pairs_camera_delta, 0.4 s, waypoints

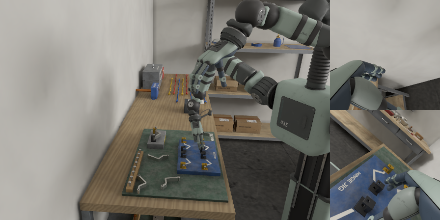R 186 172 1366, 19 93 32, -9 34 -94, 79, tips 12 -8 104, 17 87 105, 3 80 106, -8 34 55. L 111 -62 685, -1 93 37, 90 -15 40, 81, tips 13 10 103, 18 -89 104, 3 -89 105, -11 -90 102. Base. Camera 1613, 2 -93 -38

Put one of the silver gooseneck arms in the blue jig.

R: position x=-4 y=+0 z=-1 rotation rx=+0.1 ry=+0.4 rz=+0.5 grip=-1 thumb thumb_x=+0 thumb_y=+1 thumb_z=+0 index index_x=+2 index_y=-4 index_z=+0 middle middle_x=+3 middle_y=+2 middle_z=+0 ring ring_x=+0 ring_y=+0 ring_z=-1 | L: position x=+0 y=+0 z=+0 | base forward=+0 left=+0 turn_left=+0.0
